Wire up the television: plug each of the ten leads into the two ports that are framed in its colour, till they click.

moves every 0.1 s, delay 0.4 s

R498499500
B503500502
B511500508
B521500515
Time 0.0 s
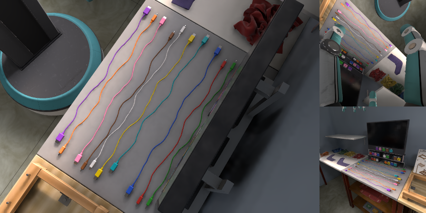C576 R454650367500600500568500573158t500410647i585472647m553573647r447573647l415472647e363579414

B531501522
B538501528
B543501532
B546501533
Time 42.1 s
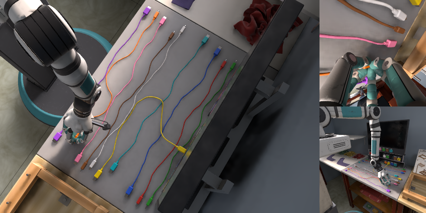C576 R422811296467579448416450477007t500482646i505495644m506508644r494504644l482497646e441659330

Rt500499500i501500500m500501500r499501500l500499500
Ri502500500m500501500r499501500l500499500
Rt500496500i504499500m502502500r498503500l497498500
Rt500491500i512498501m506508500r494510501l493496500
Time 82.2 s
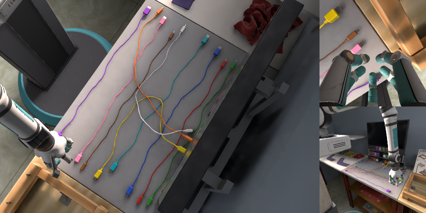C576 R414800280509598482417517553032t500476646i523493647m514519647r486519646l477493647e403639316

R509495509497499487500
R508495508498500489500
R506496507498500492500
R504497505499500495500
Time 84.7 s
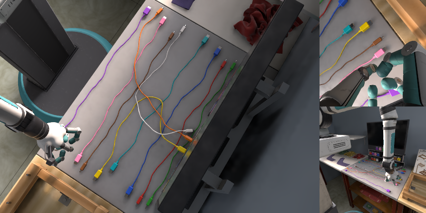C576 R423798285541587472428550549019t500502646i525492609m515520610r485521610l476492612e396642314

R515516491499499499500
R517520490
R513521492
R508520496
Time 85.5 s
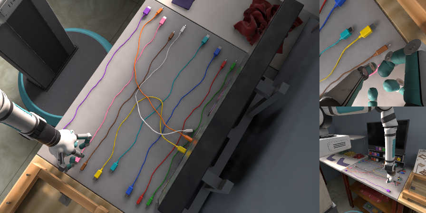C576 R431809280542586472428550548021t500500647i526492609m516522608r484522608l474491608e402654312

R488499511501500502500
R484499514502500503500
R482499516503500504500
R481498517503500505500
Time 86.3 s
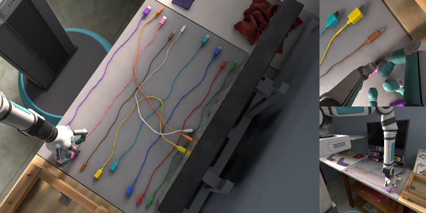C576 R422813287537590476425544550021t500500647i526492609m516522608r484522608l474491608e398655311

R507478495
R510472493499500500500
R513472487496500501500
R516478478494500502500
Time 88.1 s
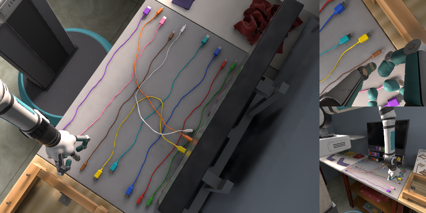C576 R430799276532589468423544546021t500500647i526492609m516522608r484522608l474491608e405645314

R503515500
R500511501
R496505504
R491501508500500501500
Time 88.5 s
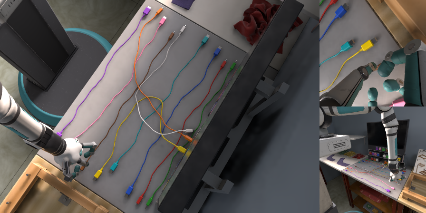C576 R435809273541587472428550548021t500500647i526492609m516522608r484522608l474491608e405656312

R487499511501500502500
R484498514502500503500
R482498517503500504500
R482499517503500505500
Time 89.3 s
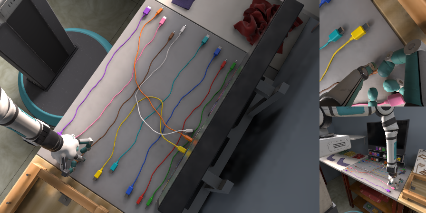C576 R428813279537590475425545550021t500500647i526492609m516522608r484522608l474491608e401656312

R508477496
R510474494
R518475488501503498500
R525480483502506497500
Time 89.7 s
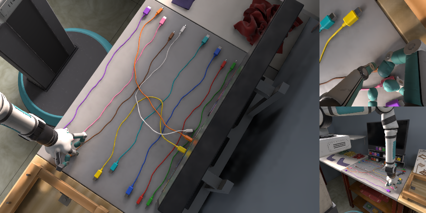C576 R424811283533591477424540551021t500500647i526492609m516522608r484522608l474491608e400652312

R528486481501506497500
R526491483501506497500
R522495486501505497500
R516496489501504497500
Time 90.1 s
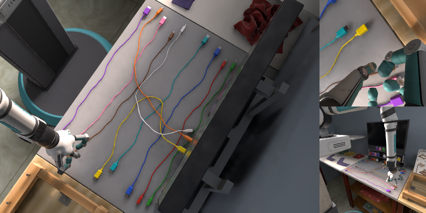C576 R430801278534591477426541553021t500500647i526492609m516522608r484522608l474491608e405644315

R508498494
R503499499
R500499501
hold
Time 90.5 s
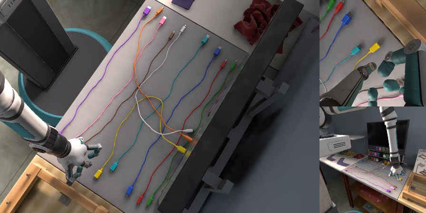C576 R441798271536590476432543560021t500500647i526492609m516522608r484522608l474491608e410644316

R500500500499500500500
R506506497498497501500
R512513494497494502500
R516518491497493502500
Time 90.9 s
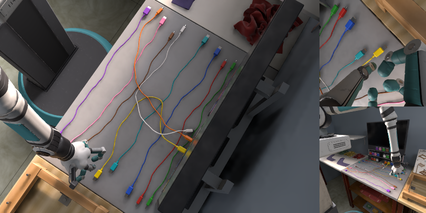C576 R443797270536590476434543561021t500500647i526492609m516522608r484522608l474491608e410644316

R516521491497493502500
R512520493497495502500
R506518497
R502515499
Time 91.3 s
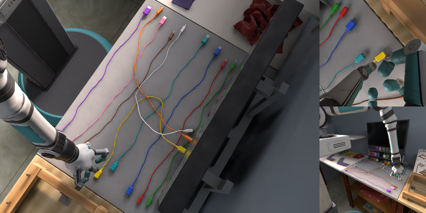C576 R447803267536590476428544555021t500500647i526492609m516522608r484522608l474491608e413651316

R499511501
R496505504
R492501508
R487499511501500501500
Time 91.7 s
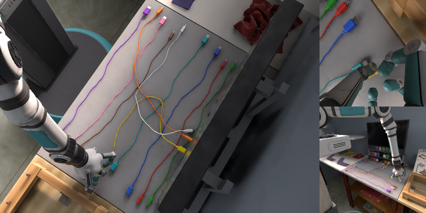C576 R451811265536590475425543550021t500500647i526492609m516522608r484522608l474491608e416660315

R484498514
R481498518501500502500
R479499519502500503500
R478499519
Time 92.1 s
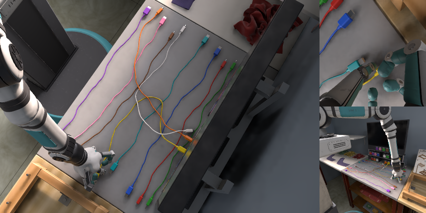C576 R448813268535590476425543550021t500500647i526492609m516522608r484522608l474491608e414660315

R480499518501500502500
R483499515501499502500
R487498512
R495492506
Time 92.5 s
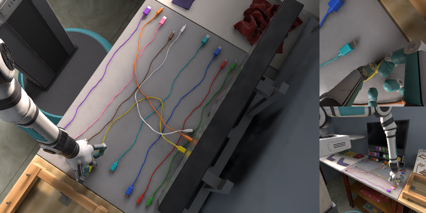C576 R439813275532592477424540551021t500500647i526492609m516522608r484522608l474491608e411657314

R503485500
R509477496
R513473496
R522475497499500499500
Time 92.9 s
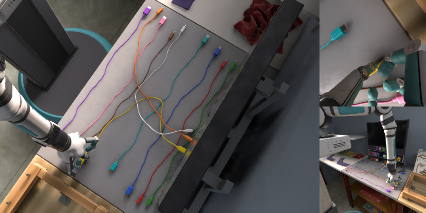C576 R433812280531593479423538551021t500500647i526492609m516522608r484522608l474491608e408654314

R532481498498500497500
R536487499498500497500
R534491499498500497500
R527495500
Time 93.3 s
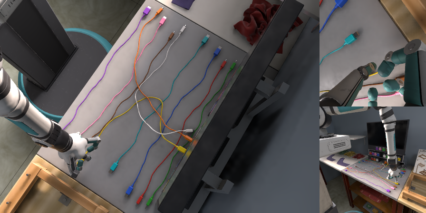C576 R440802278532592478423538551021t500500647i526492609m516522608r484522608l474491608e412645316

R520497500499500498500
R511498500
hold
hold
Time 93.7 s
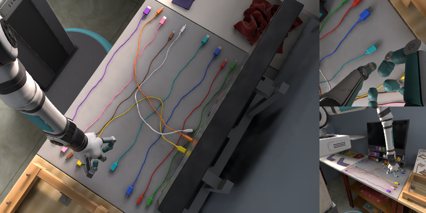C576 R454798277535590476425543550021t500500647i526492609m516522608r484522608l474491608e420643320

R499499501
R500500500
R505506497
R511513493
R515519490500500499500
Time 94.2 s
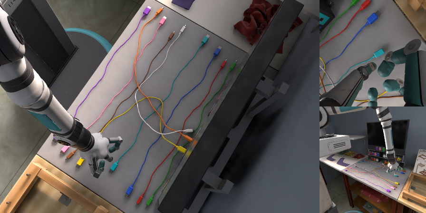C576 R457797277536590475425544550021t500500647i526492609m516522608r484522608l474491608e422644321

R515521490
R510521493
R505519496
R502515499
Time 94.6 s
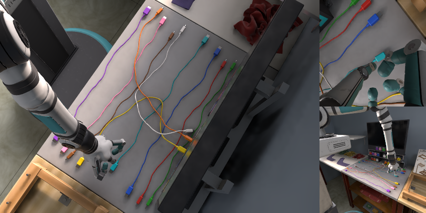C576 R462803274536590475425544550021t500500647i526492609m516522608r484522608l474491608e424650320

R500510501
R496504503
R491501507
R487499511501500501500
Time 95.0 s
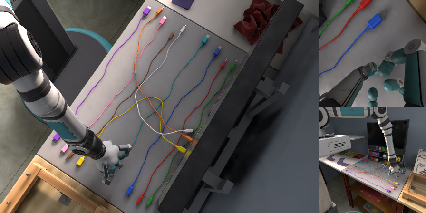C576 R465812272537590476425544550021t500500647i526492609m516522608r484522608l474491608e425660319

R485499514501500502500
R482499517501500502500
R480499518502500502500
R480499518502500502500
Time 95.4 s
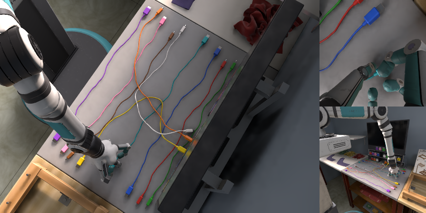C576 R462813274536590476425543550021t500500647i526492609m516522608r484522608l474491608e424660319

R481499517502500502500
R483499514501500502500
R487497511
R496491506
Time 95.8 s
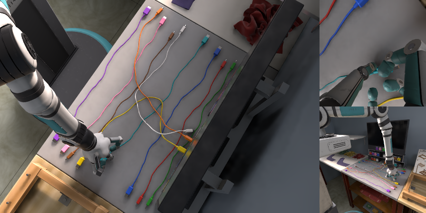C576 R454813282533592478424540551021t500500647i526492609m516522608r484522608l474491608e422657318

R504484499
R509476493
R512473489
R518477479500500499500
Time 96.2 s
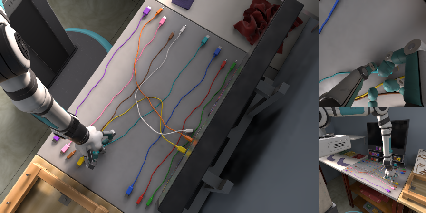C576 R448811286532592479423538552021t500500647i526492609m516522608r484522608l474491608e420654318

R523484469499500498500
R525490465498500498500
R525492464498500498500
R523494466499500498500
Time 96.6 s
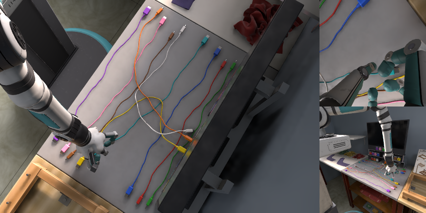C576 R454802280532592479423539551021t500500647i526492609m516522608r484522608l474491608e422646320

R521495469499500498500
R517497475499500498500
R513497481
R507498490499501499500
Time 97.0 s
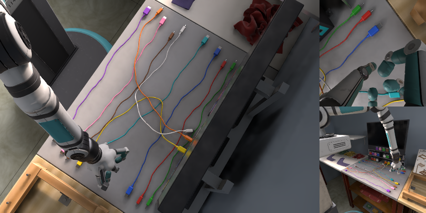C576 R465798265535591477424542551021t500500647i526492609m516522608r484522608l474491608e423650320

hold
hold
hold
R506506497
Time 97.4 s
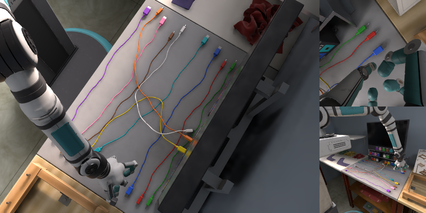C576 R472797256536590476425544550021t500500647i526492609m516522608r484522608l474491608e424654320

R512514493
R516519491500499500500
R516520491
R512520494
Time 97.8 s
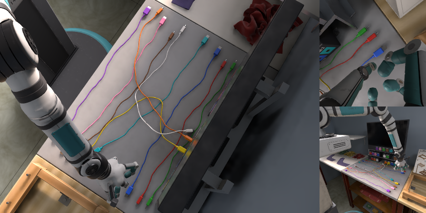C576 R473798255537590475426544550021t500500647i526492609m516522608r484522608l474491608e425656320

R506519497
R502515499
R500510500
R496504503
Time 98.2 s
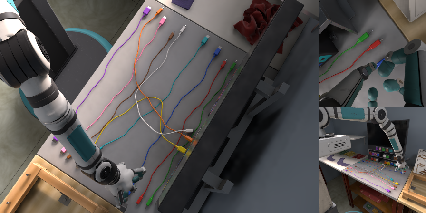C576 R479808252536590476425544550021t500500647i526492609m516522608r484522608l474491608e427669320

R491501508
R488499511500500501500
R485499514501500502500
R482498516501500502500
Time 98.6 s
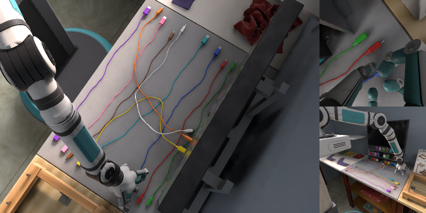C576 R479813252537590476425544550021t500500647i526492609m516522608r484522608l474491608e427675320

R478499519502500503500
R476498522502500503500
R475499523502500503500
R474499523
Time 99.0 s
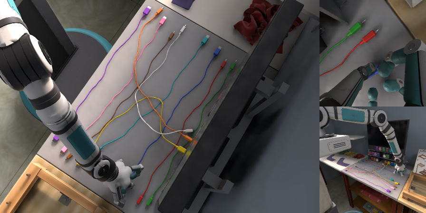C576 R473813257535591477424542550021t500500647i526492609m516522608r484522608l474491608e426669320

R475499522
R477499521
R480499518
R484500516
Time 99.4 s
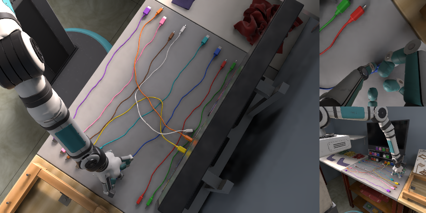C576 R462813266531593479423538551021t500500647i526492609m516522608r484522608l474491608e424663318

R488498512
R496491505
R503483499
R510476494499499500500
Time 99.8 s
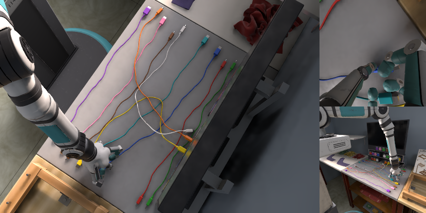C576 R454813273531593479423538551021t500500647i526492609m516522608r484522608l474491608e421659317

R514473490499498499500
R521477481497495498500
R528484473495493497500
R531490469494491496500
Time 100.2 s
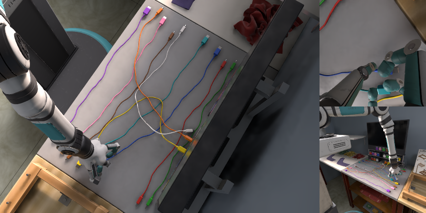C576 R455807273531593479423538551021t500500647i526492609m516522608r484522608l474491608e421653318

R531492468494491495500
R528494470494491495500
R526496473495492495500
R521497478496494495500
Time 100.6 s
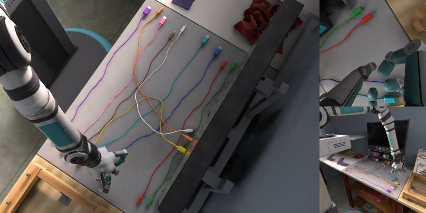C576 R466799262537590476420544540021t500500647i526492609m516522608r484522608l474491608e423652319

R516498483497495496500
R508498491
R502498498
hold
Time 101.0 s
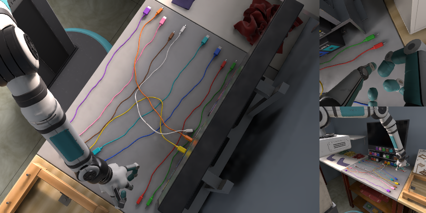C576 R478798250546585475419552528021t500500647i526492609m516522608r484522608l474491608e424661318

hold
R503503499501503500500
R507507497502507500500
R510511495503509500500
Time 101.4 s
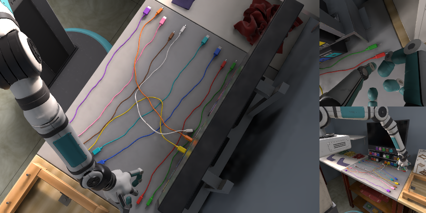C576 R480797248548584475419554525021t500500647i526492609m516522608r484522608l474491608e423663318

R512512494504511500500
R512514494504511500500
R512515494503510500500
R508517496502507500500
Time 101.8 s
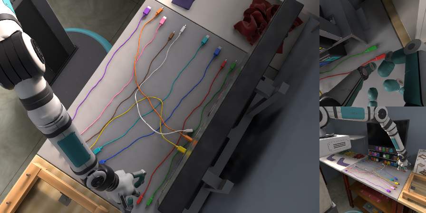C576 R483800246546585474422553533021t500500647i526492609m516522608r484522608l474491608e425667319

R505517497501504500500
R502515499
R500511501
R496505505
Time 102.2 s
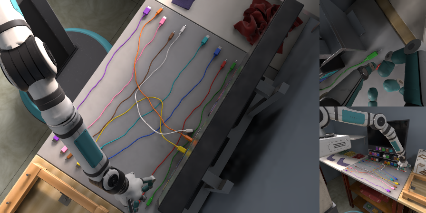C576 R488808243542586473427550547021t500500647i526492609m516522608r484522608l474491608e428679321

R491500508500500500500
R486499512501500502500
R483498515502500503500
R480498518503500504500
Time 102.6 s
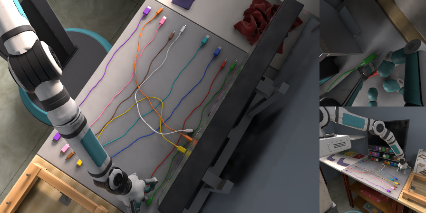C576 R488813243542587472428550548021t500500647i526492609m516522608r484522608l474491608e427685323

R477498521504500506500
R474498523504500506500
R473498524503500505500
R473499524502500503500
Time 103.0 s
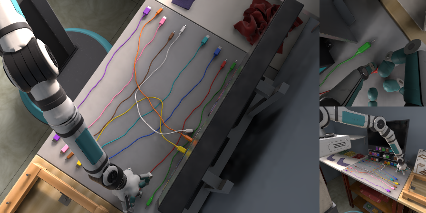C576 R481813249538589475426546549021t500500647i526492609m516522608r484522608l474491608e427677321

R475499523
R476499522
R478499520
R482499517
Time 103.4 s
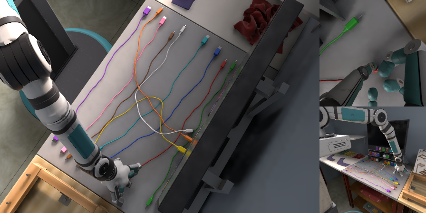C576 R470813259532592478423538551021t500500647i526492609m516522608r484522608l474491608e426668319

R486499514
R494493507
R502485500
R509477495
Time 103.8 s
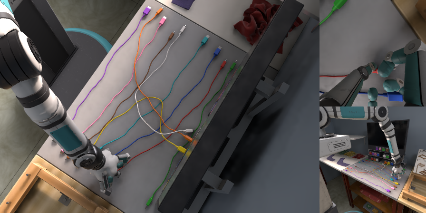C576 R461813266532592479423538551021t500500647i526492609m516522608r484522608l474491608e423662318

R513473493499500499500
R521476488497500497500
R531483483495500495500
R536488479494500493500
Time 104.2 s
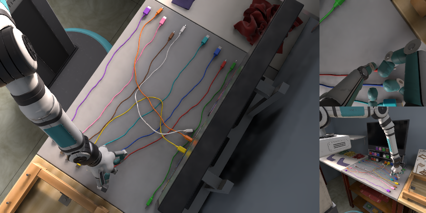C576 R461807267532592479423538551021t500500647i526492609m516522608r484522608l474491608e423657319

R537492478494500492500
R535495479495500492500
R531496482496500492500
R525497485497500493500
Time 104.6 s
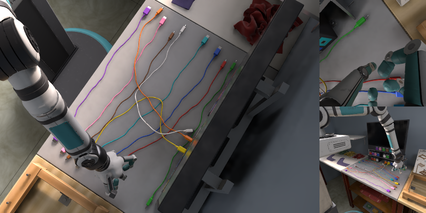C576 R474800259538589473426546549021t500500647i526492609m516522608r484522608l474491608e426655321

R520497488497500495500
R511498494
hold
R499499500500500499500
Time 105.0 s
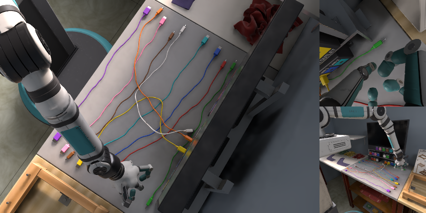C576 R488798251547582468432557546021t500500647i526492609m516522608r484522608l474491608e429662321

hold
hold
R505506496499500499500
R510513490498500498500
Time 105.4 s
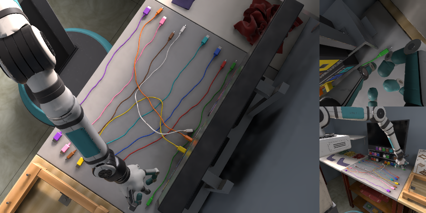C576 R491798249549581467433559545021t500500647i526492609m516522608r484522608l474491608e430664322

R513519488498500498500
R513520487498500497500
R509521491
R505519496
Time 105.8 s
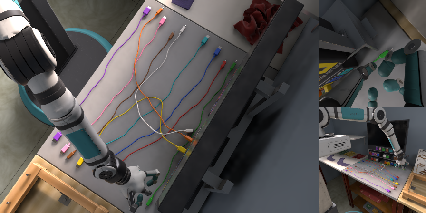C576 R493801247550580466434560544021t500500647i526492609m516522608r484522608l474491608e430670322

R502514499
R500510501
R496505504500500500500
R491501508501500502500
